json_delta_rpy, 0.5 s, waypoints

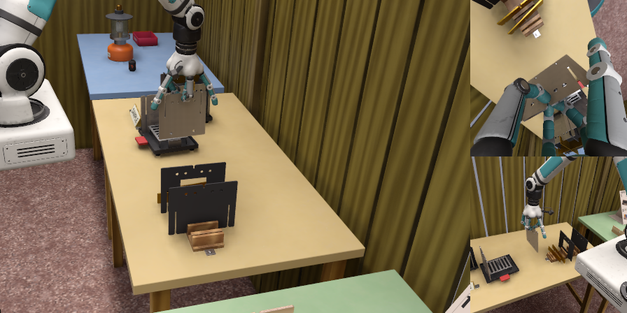R 534 204 1061, -1 8 -100, 5 100 8, 1, tips 0 -8 132, 95 -31 143, 6 7 134, -5 7 134, -89 -29 145. Base. Camera -4 -1126 1637, 42 78 -47, 89 -45 7

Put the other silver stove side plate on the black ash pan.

{"arm": {"position": {"x": 26.3, "y": 127.5, "z": -51.8}, "rotation": {"roll": 0.9, "pitch": -0.6, "yaw": 1.7}, "grip": 0.04, "thumb": {"thumb_x": 0.0, "thumb_y": 18.1, "thumb_z": -18.7}, "index": {"index_x": 0.2, "index_y": -0.1, "index_z": -0.1}, "middle": {"middle_x": -12.1, "middle_y": -16.3, "middle_z": -18.3}, "ring": {"ring_x": 11.5, "ring_y": -16.1, "ring_z": -19.6}, "little": {"little_x": 0.1, "little_y": -0.1, "little_z": 0.1}}, "base": {"forward": -0.1, "left": 0.2, "turn_left": 0.0}}
